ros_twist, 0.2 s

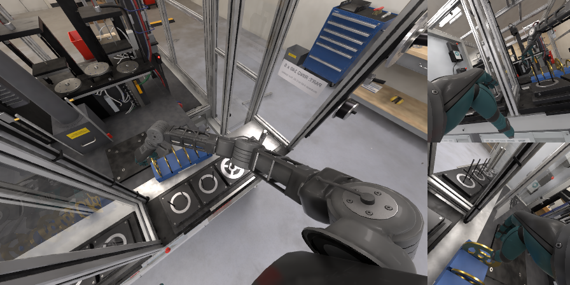R 650 -31 204, 16 -3 -99, 25 97 1, 32, tips 15 23 125, 21 70 126, 4 71 125, -12 71 122. L 174 182 153, 65 -17 -74, -76 -20 -62, 96, tips 15 12 123, 21 -106 124, 4 -106 125, -13 -107 122. Base. Camera 210 -48 860, 38 -37 -85, -70 -72 0

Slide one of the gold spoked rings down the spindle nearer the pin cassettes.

right_twist: {linear: {x: 0.030, y: -0.010, z: -0.098}, angular: {x: 0.00, y: 0.00, z: 0.00}}
right_gripper: {position: 0.021}
right_thumb: {thumb_x: 0.000, thumb_y: 0.015, thumb_z: 0.000}
right_index: {index_x: 0.000, index_y: -0.015, index_z: 0.000}
right_middle: {middle_x: 0.000, middle_y: -0.010, middle_z: 0.002}
right_ring: {ring_x: 0.000, ring_y: -0.012, ring_z: 0.000}
left_twist: {linear: {x: 0.000, y: 0.000, z: 0.000}, angular: {x: 0.00, y: 0.00, z: 0.00}}
left_gripper: {position: 0.096}
left_thumb: {thumb_x: 0.000, thumb_y: 0.000, thumb_z: 0.000}
left_index: {index_x: 0.000, index_y: 0.000, index_z: 0.000}
left_middle: {middle_x: 0.000, middle_y: 0.000, middle_z: 0.000}
left_ring: {ring_x: 0.000, ring_y: 0.000, ring_z: 0.000}
cmd_vel: {linear: {x: 0.000, y: 0.000}, angular: {z: 0.00}}
